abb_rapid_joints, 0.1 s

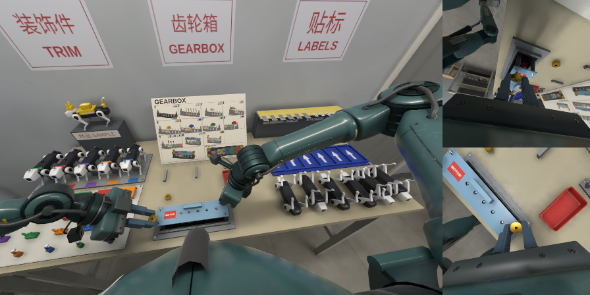R joints 98 35 -117 126 -109 53 -144, 358 -58 89, 14 27 -95, 87 -49 0, 23. L joints 74 78 -99 132 -85 41 -39, 318 167 99, 8 -63 -78, 99 13 0, 22. Torso joints 399. Base. Head -8 42. Camera 112 -12 534, 74 -10 -67, -14 -99 0
T_ROB_R: MoveAbsJ [97.9,34.8,-116.8,125.9,-108.9,53.1,-144.4], vmax, fine, tool0;
T_ROB_R: g_MoveTo 22.8;
T_ROB_L: MoveAbsJ [74.4,78.1,-99.5,132.3,-85.0,40.6,-39.3], vmax, fine, tool0;
T_ROB_L: g_MoveTo 22.3;
Set_torso [399.3];
Set_base [0.0,0.0,0.0];
Set_head [-8.0,41.9];

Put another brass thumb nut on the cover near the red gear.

T_ROB_R: MoveAbsJ [97.2,34.7,-117.2,125.7,-109.9,52.8,-144.1], vmax, fine, tool0;
T_ROB_R: g_MoveTo 0.4;
T_ROB_L: MoveAbsJ [77.9,76.7,-103.6,132.1,-86.0,39.3,-37.8], vmax, fine, tool0;
T_ROB_L: g_MoveTo 0.0;
Set_base [0.0,-0.3,0.0];
Set_head [-8.0,41.8];
